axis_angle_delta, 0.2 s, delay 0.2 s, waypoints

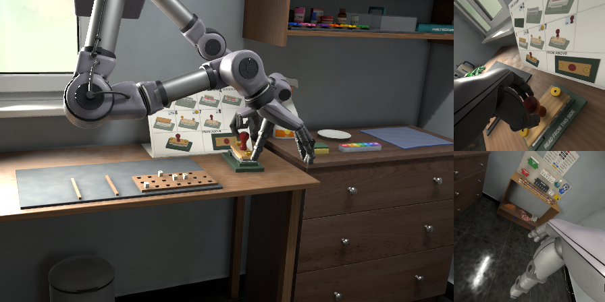R 385 -347 1072, 0 0 -100, 100 0 0, 96, tips 15 -12 123, 26 105 124, 5 106 125, -16 106 122, -40 102 103. L 454 408 918, 0 1 -100, 98 -20 0, 39, tips 15 -20 124, 23 -74 126, 5 -74 126, -11 -40 66, -27 -38 59. Base. Camera 81 -1423 1413, 16 94 -29, 99 -15 6

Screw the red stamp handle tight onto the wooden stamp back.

right position: -0.1 -0.1 0.0; rotation: -0.20 0.98 0.05 0.1; thumb: 0.0 0.0 0.0
left position: 0.0 -0.2 0.0; rotation: -0.64 0.75 0.15 0.5; gripper: 3.4; thumb: 0.0 -0.3 0.0; index: 0.0 0.4 0.0; middle: 0.0 0.5 0.0; ring: 0.0 0.0 0.0; little: 0.0 0.0 -0.1
base: 0.0 0.0 0.0
